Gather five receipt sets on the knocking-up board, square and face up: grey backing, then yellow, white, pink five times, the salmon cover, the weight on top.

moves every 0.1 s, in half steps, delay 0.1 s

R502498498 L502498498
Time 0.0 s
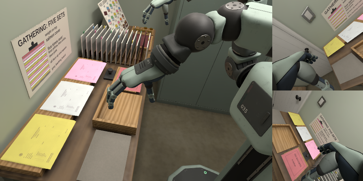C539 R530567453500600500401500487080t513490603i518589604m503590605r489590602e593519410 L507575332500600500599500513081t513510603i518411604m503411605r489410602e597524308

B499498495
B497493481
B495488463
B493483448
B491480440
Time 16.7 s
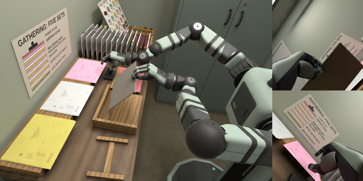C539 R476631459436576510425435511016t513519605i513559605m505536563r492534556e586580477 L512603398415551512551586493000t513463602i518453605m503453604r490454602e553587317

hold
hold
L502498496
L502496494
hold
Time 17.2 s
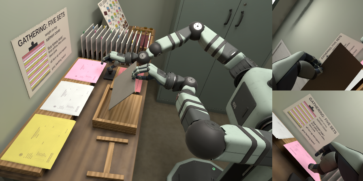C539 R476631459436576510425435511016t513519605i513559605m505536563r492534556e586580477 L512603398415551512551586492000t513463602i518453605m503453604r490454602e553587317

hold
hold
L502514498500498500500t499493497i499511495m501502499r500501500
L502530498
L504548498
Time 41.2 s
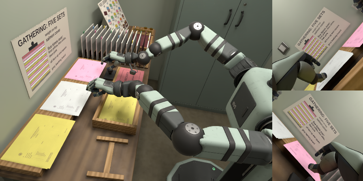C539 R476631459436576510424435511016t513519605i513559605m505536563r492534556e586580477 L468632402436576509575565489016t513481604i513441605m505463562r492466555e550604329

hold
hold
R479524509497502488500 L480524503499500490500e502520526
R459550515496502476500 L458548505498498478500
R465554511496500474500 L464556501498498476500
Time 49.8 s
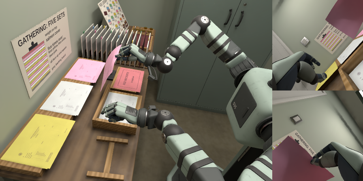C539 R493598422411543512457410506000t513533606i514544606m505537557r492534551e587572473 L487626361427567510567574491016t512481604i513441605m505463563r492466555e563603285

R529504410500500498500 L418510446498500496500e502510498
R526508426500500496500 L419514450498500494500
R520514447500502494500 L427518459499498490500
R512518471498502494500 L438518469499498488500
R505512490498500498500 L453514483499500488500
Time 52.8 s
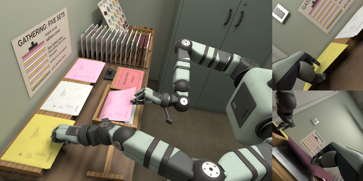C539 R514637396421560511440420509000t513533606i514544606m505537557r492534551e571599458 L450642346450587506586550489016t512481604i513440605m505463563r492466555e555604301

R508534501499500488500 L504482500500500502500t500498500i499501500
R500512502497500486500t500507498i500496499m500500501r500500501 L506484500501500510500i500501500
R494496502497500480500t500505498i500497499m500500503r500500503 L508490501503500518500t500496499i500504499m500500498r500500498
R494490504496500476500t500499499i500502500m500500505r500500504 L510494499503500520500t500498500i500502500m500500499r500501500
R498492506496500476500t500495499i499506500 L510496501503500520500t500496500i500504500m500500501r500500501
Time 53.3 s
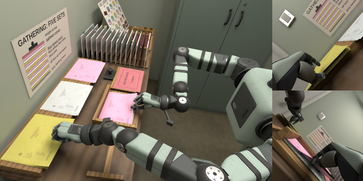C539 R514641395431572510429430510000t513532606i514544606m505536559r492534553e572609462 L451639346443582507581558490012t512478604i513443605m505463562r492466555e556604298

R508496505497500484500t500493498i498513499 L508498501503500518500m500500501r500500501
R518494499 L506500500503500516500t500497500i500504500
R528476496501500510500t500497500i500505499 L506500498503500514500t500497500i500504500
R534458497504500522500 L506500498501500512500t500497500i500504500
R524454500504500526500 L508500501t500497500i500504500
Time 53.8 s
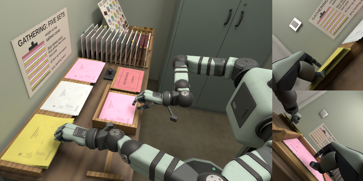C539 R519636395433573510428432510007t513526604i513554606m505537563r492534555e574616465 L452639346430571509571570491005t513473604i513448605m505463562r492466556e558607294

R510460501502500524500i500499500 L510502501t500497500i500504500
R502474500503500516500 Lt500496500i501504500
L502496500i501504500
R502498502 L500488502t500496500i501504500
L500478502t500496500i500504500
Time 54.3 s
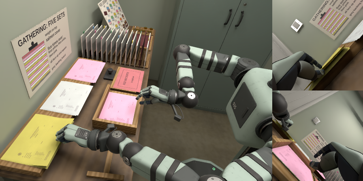C539 R519631395424564511436423509006t513526605i513553606m505537563r492534555e573606463 L453639346430571509570571491000t513469604i514453605m505463562r492466556e558608294

L498468502t500496500i500504500e500496502
L496464502t500496500i500505499
L498476502t500495500i501506498
Lt500494499i501506498
Lt501495499i501505499
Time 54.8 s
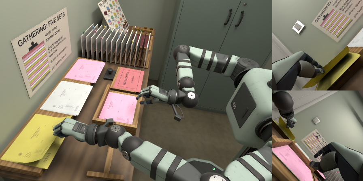C539 R519631395424564511436423509006t513526605i513553606m505537563r492534555e573607464 L452633346430571509570571491000t512467606i514455606m505463562r492466556e558606294

Lt501493498i501507498m500500498r500500498
Lm500500497
Lt501492497i501508497r500500497
Lm500500497
Lr500500498
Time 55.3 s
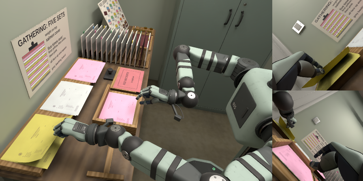C539 R519631395424564511436423509006t513526605i513553606m505537563r492534555e573607464 L452633346430571509570571491000t512468605i514456606m505463560r492466553e558606294

Li501507498r500499498
hold
L502498500
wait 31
R502496504 L504494500502500502500
R494486522t500497500i500503500 L512474501506496504500
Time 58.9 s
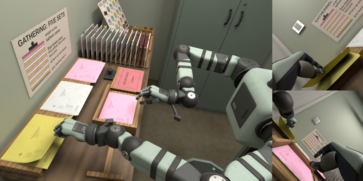C539 R519631395424564511436423509006t513526605i513553606m505537563r492534555e573607464 L451633346430571509570571491000t512468605i514457606m505463558r492465551e558606294

R487476541t500493500i500506500 L520448499512492507500
R477474561498498498500 L532426502515490511500
R468478576 L542416505517490513500
R462486585500498498500 L551416516515490515500e509490483
R456488585500498498500 L558420530511492515500
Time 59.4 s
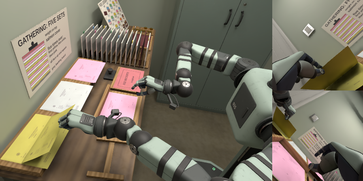C539 R514626408425565510435424509015t513519605i513559606m505537563r492534555e580606475 L457618346424564512565576504000t512468605i514457606m505463558r492465551e560602289

R452492585498500496500e545502547 L565436547507494511500
R451496587498500494500 L568446559505496510500
R449500589498500494500 L569460573503496508500
R448500584500500494500 L566470579502498506500
R446504580500500494500 L564480583
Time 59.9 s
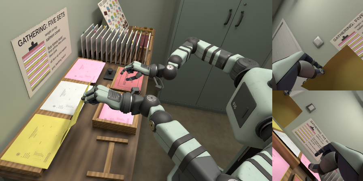C539 R501625431428568509432427509016t513519605i513559606m505537563r492534555e591604488 L474602360417554511555582513000t512468605i514457606m505463558r492465551e560598291

R444506578498500494500 L562486585502498502500
R440510576498500494500 L560494587
R441516572499500492500 L558498586500500502500
R443518562499500492500e485508487 L556504584
R450518550498500494500e479510484 L552512578
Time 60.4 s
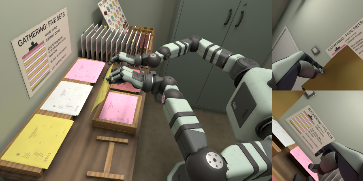C539 R485628453432573509427432509016t513519605i513559606m505537563r492534555e594603490 L490599384416552511554583514000t512468605i514457606m505463558r492465551e553598306

R461516535498500494500e479508482 L541530563e489500563
R472510520 L531548544e494494548
R487504507500500498500 L521564514e496492522
L517576487500500498500e500496500
R502496496 L532574474500500496500
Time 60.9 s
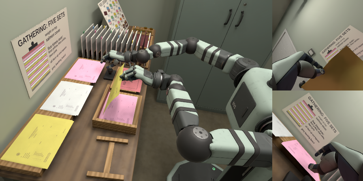C539 R475632462436577508424436510016t513519605i513559606m505537563r492534555e590605487 L500609399415552511553584514000t512468605i514457606m505463558r492465551e551597321

L552570476500502494500
L555572482499502490500
L545576487499502490500
L533574492497504490500
L522568496493506489500
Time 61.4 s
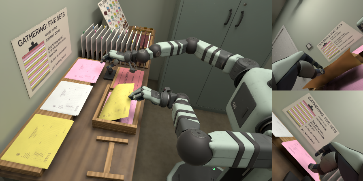C539 R475632462436576508424436510016t513519605i513559606m505537563r492534555e590605487 L512632394419558512559580512000t512468605i514457606m505463558r492465551e551600320

L514552497491506491500
R502498498 L508536499489506491500
L500512500485510487500t501494498i501504499m500500501r500500501
L494496500483512483500t500496499i500501500m500500503r500501503
L494490500484510479500t500501499i499496500m500500504r500501504
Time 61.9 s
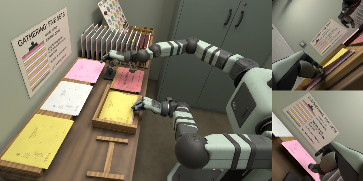C539 R475632462436576508424436510016t513519605i513559606m505537563r492534555e590605487 L514642394426566511567574501000t512468605i514457606m505463558r492465551e551604318

L498492498488508477500t500505499i499491499r500501504
L506496494493504483500t500507499i499489499m500500502
L516496495497502492500t500505500i499492499r500500501
L520492497i499496500
L518488495t500502500i499498500
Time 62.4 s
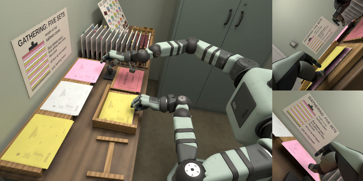C539 R475632462436577508424436510016t513519605i513559606m505537563r492534555e590605487 L515642393439579508578562490006t512474604i513448605m505463562r492466556e554623311

L508470497503504512500t500505500i500495500
L494454500504506522500t500507500i500494500
L470444504504508524500t500505500
L447446510504508522500
L427460515503506518500
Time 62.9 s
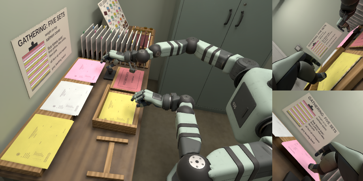C539 R475632462436576508424436510016t513519605i513559606m505537563r492534555e590605487 L514632394429570513569572488015t512480604i513442605m505463562r492466556e552610310

L414474518503504514500
L407486515501502510500
L405494515502500504500
L406506517500498496500
L408516517499496492500
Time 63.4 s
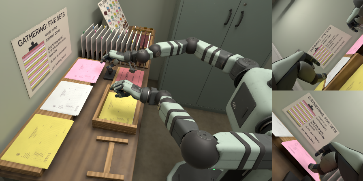C539 R475632462436577508424436510016t513519605i513559606m505537563r492534555e590605487 L490626398422561516559579488016t512481604i513441605m505463562r492466556e552595316

L417520514497494486500
L429520513497494482500
L447518508498492478500
L466514505496492476500
L484510501497496484500
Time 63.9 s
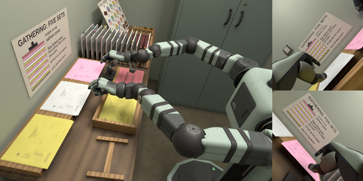C539 R475632462436577508424436510016t513519605i513559606m505537563r492534555e590605487 L469631402431571510571570490016t512481604i513441605m505463562r492466556e550603328

hold
hold
hold
hold
hold
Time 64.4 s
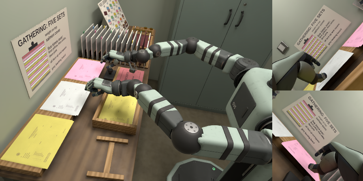C539 R475632462436576508424436510016t513519605i513559606m505537563r492534555e590605487 L466632402436576508576565490016t512481604i513441605m505463562r492466556e550605331

R502498496 L502500496
R502498494
hold
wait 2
R478524498499502488500 L478524500499498488500
R458548499498502476500 L458548505498498476500
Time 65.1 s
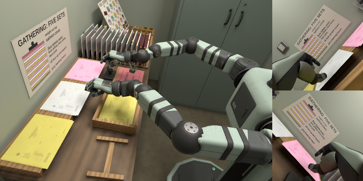C539 R475632461436576508424436510016t513519605i513559606m505537563r492534555e590605487 L466633402436576508576565490016t512481604i513441605m505463562r492466556e550605331

R464554499498500476500 L466554503498500476500
R484542501497500482500 L484542499497500482500
R492520499499500490500 L490518499499500490500
R490500499 L490500501
R492494499 L492496499
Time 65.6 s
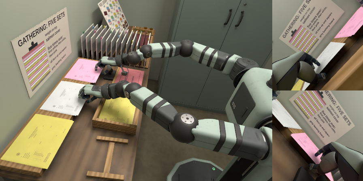C539 R467643462450587506414450511016t513519605i513559606m505537563r492534555e581605477 L459644403450587506586550490016t512481604i513441605m505463562r492466556e552608343

R496494498 L498494496
R500490498 L502488496
R504484498 L504484496
R504482496 L504484496
R504482498t500503500i499498500 L504484496500500502500t500498500i500501500
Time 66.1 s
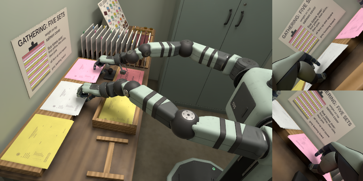C539 R466642462450587506414450511016t513519605i513559606m505537563r492534555e580604476 L457642403450587506586550490016t512481604i513441605m505463562r492466556e553607345

R504484496501500510500t500505499i500495499m500500499 L506486496501500510500t500497500
R508490497503500518500t500502500i500498500m500500499 L508490495503500518500t500495499i500504499m500500498r500500498
R510496497503500520500t500503500i500497500m500500501 L510494497503500520500t500498500i500502500m499500500r500499500
R508496499503500520500t500503499i500497499m500500499e513524515 L510496497503500520500t500496500i500503500m500500501r500500501
R508498499503500518500t500501500i500499500m500500501 L508498497503500518500i500502501m500500501r500500501
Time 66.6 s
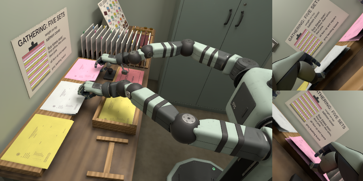C539 R467638462442581508420441511011t513522604i513556605m505537562r492534555e583605479 L458639403441581507580559490011t512477604i513443605m505463561r492466555e551607340

R506500498503500516500t500502500i500497500 L508500497503500514500t500497500i500504500
R506502496503500514500t500502501i500497501m500500501 L508500497503500512500t500496500i500504500
R506502496501500512500t500503500i500495500 L506500496503500512500i500505500
R508502497t500504500i501494500 L508502497t500496500i500504500
R508502499t500505500i501494500 L508502497t500496500i500505500
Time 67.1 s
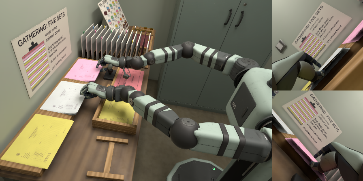C539 R468639462431572509429430509005t513526605i513551606m505536563r492534555e585609482 L459639403431571509571570492004t513472604i513448605m505464562r492466556e551607337

Ri501494500 Lt500496500i501505500
R504496496t500504500i501494499 L502496496t500496500i501505500
R502488496t500505500i501494499 L500488496t500496500i501505500
R498478498t500505500i501495499 L500478498t500496500i501505499
R496468500t500505500i500496499 L498470498t500496500i501506499e500500502
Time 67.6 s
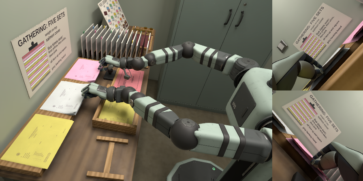C539 R469638462430571509429430509000t513531605i514543605m505536563r492534555e586609483 L460639403430571509570571492000t513467604i514454606m505464562r492466556e551607336

R496464500t499507499i500495498 L496466500t500494500i501506498e500496506
R498476498t499508499 L496478498t500493499
Rt500507498m500500499 Li500503499
R500498498i501493498m500500498r500500498 Lt501492497i501507498m500500499r500500499
Rt501506497m500500497 Lm500500497r500500497
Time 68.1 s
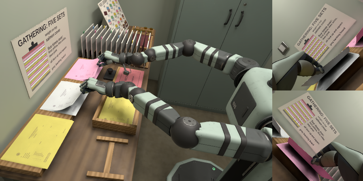C539 R467633462430571509429430509000t512534606i514545606m505537563r492534555e585606482 L459633403430571509570570492000t512466606i514454606m505464562r492466556e551606336

Rm500500497r500500498
Ri501493498m500500497r500500498 Lm500500497
Rt501508498 Li500507498m500500498r500499498
Rr500500498 L504494496500500502500
Rm500500499 L510476495506498506500m500500499
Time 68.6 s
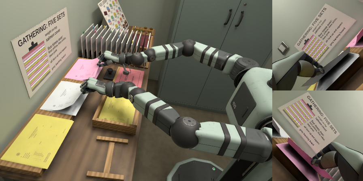C539 R467633462430571509429430509000t512532605i514543605m505537558r492534552e585606482 L459633403430571509570571492000t512467606i514456606m505463559r492466552e551606336

L518454495511494513500r500500499
L529436494515492517500
L535424493517490517500
L543420491515490517500
L551422492513492519500
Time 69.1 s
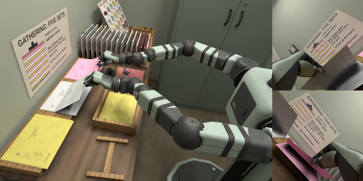C539 R467633462430571509429430509000t512533605i514543606m505537557r492534551e585606482 L464620402422561511562578503000t512467606i514456606m505463558r492465551e550601332

L561428490511492517500
L569436489507494515500
L579450490503496510500
L585462488504496506500
L587482490502498502500
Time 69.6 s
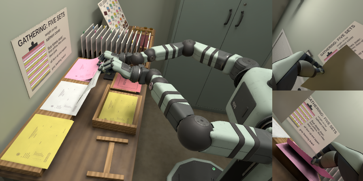C539 R467633462430571509429430509000t512533605i514543606m505537557r492534551e585606482 L483600400413548511549586513000t512467605i514456606m505463558r492465551e551592324

L583500490
L563528493498500498500
L541554493500500496500
R502498498 L523570488
L515578481500500498500
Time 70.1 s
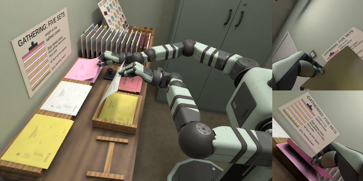C539 R467633462430571509429430509000t512533605i514543606m505537557r492534551e585606482 L499605399413549511550586514000t512467605i514456606m505463558r492465551e551595321

L532576478498500496500
L552570478499500492500
L555572482499502488500
L547574485499502486500e498526500
L533574490497504486500
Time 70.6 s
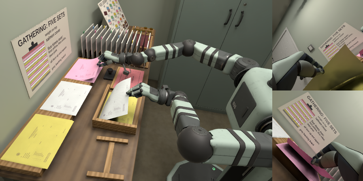C539 R467633462430571509429430509000t512533605i514543606m505537557r492534551e585606482 L509625394416553511555583513000t512467605i514456606m505463558r492465551e551598320

L522568496493506487500
L514554497491508489500
L506534498489508489500
L500512500485510485500t501494498i501504499m500500501r500500501
L496496502483512481500t501496499i501503499m500500503r500501503
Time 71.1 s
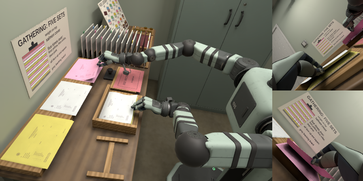C539 R467633462430571509429430509000t512533605i514543606m505537557r492534551e585606482 L514642393424563512564576504000t512467605i514456606m505463558r492465551e551603320

L494490502484510479500t501501499i500497500m500500504r500501504
R504494498502500502500 L496492498488508479500t501505499i499493499m500500504r500501504
R510476497502500506500 L506496494493504485500t501508498i498487499r500500502
R518452495501500510500 L516496495497502492500t500507499i499491498
R529432492501498512500e518488521 L522492496t499503500i499496500
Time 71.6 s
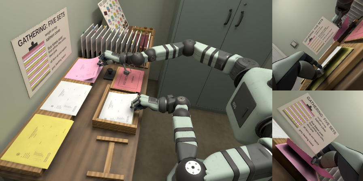C539 R468631462429570509431428509000t512533605i514543606m505537557r492534551e586606483 L514642393438578508577563490001t513471604i513451605m505464562r492467555e554621310

R535424489501498514500 L519488493t500502501i500498501
R540422477503498514500 L507472486502500506500t500505501i500496501
R543424465503498514500 L494458475503500512500t500506500i500494500
R546432447503498514500 L475452458503500514500
R547444435501500510500 L458454443501500514500
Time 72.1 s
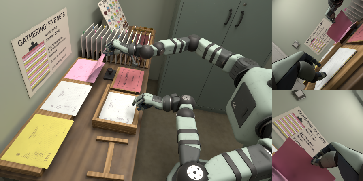C539 R477611457421560509440420507000t512533605i514543606m505537557r492534551e592601489 L516636390435576509575565490012t513478605i513443605m505464563r492466555e554620307

R544458425501500508500e492494493 L445462434501500512500
R542466417501500508500 L437472431501500510500
R538478415 L431480433501500508500
R537482410500500504500 L427484432502502506500
R535488410 L427492434502502504500
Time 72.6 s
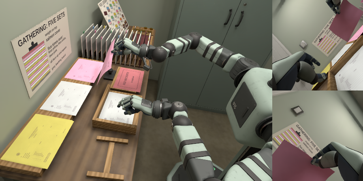C539 R488600437416554510446416506000t512533605i514543606m505537557r492534551e590597487 L501627373428569510568573491016t512480604i513440605m505464563r492466555e560609291

R533492408502502502500e459504457 L423496434
R531496406e452508446 L420500436
R527502410500502500500 L420506440500500498500
R524504420500502500500 L420510444498500496500
R523508432 L421514450498502494500
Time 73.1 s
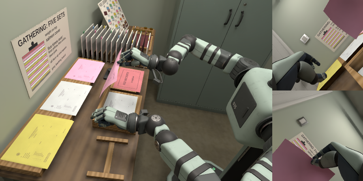C539 R496599412416553511448415506000t512533605i514543606m505537557r492534551e579597475 L479627356427568511567573491016t512481604i513440605m505464563r492466555e565604283

R517514453500502498500 L427516460499502492500
R510518473498502498500 L434518467499500490500
R505514490 L451516480499500488500
L469512490497500488500
L486504495499500492500
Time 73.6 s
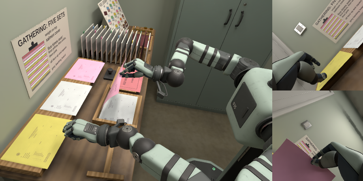C539 R499603400416554512447416508000t512533605i514543606m505537557r492534551e574597466 L459632344435575510574566489016t512481604i513440605m505464563r492466555e561604288

hold
hold
hold
L502498502
hold
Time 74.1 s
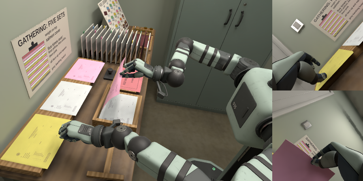C539 R499603400416554512447416508000t512533605i514543606m505537557r492534551e574597466 L458633344437577510576564489016t512481604i513440605m505464563r492466555e561603288

R504498504
R504498504
hold
hold
hold
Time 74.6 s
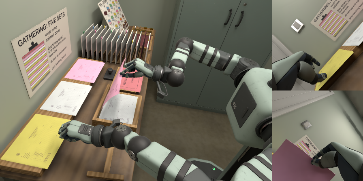C539 R499603401416554512447416508000t512533605i514543606m505537557r492534551e574598466 L458633344436577510576564489016t512481604i513440605m505464563r492466555e561603288

hold
hold
R502512502 L477522506497500490500
R504530500 L459546509496498478500
R505554492 L469550510496498476500
R511572483 L486540505497500482500
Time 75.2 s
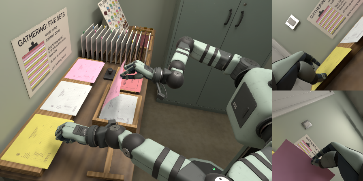C539 R499606400416554512447416508000t512533605i514543606m505537557r492534551e574596466 L453638345443582509581558488016t512481604i513440605m505464563r492466555e558604294

R534572478500502498500 L488520501499500490500
R554568480500500494500 L486504501
R555570486499500492500 L492494503
R547576491499500490500 L498492504
R534574495499500488500 L502490502
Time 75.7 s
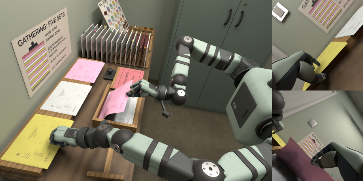C539 R509625396418556512444417508000t512533605i514543606m505537557r492534551e572593459 L449644345451587508586550488016t512481604i513440605m505464563r492466555e555604301

R524570496499500488500 L502486500
R514554501499502492500 L504482500
R508532501499500492500 L504482500500500502500t500498500i500501500e498506500
R500512500497500486500t501505498i500497499m500500501r500500501 L506486500501500510500e503512490
R494496502495500480500t501504499i500498500m500500503r500500503 L508492501503500518500t500495499i500504499m500500498r500500499
